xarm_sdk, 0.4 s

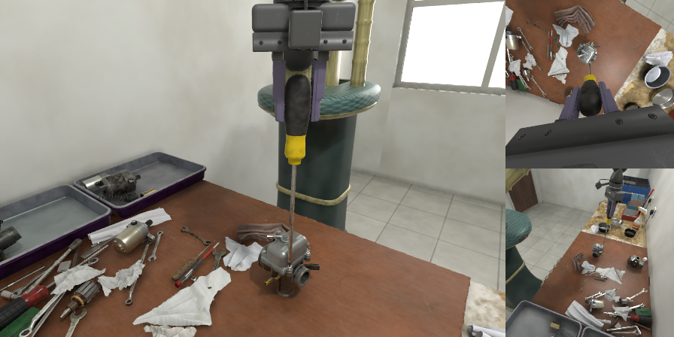R 588 307 345, 0 -1 -100, -60 80 -1, 33. Camera 924 500 437, -71 -57 -41, -61 79 -3
arm.set_servo_cartesian([587.6, 307.1, 345.1, -179.3, -0.3, -143.4])
arm.set_gripper_position(256)

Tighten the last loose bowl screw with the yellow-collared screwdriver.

arm.set_servo_cartesian([588.6, 309.3, 350.4, -179.8, -1.3, -118.2])
arm.set_gripper_position(182)
